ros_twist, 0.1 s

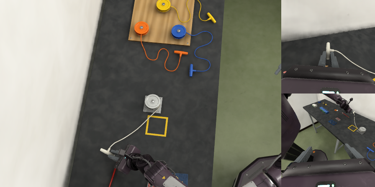R 321 -55 317, -11 77 -63, 99 17 2, 110. L 578 629 78, 73 33 -60, 41 -91 0, 12. Camera 53 776 1854, 35 -21 -91, -61 -79 -5

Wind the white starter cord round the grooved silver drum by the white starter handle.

right_twist: {linear: {x: 0.000, y: 0.000, z: 0.000}, angular: {x: 0.00, y: 0.00, z: 0.00}}
right_gripper: {position: 0.110}
left_twist: {linear: {x: 0.084, y: 0.013, z: -0.007}, angular: {x: 0.05, y: -0.08, z: 0.04}}
left_gripper: {position: 0.000}
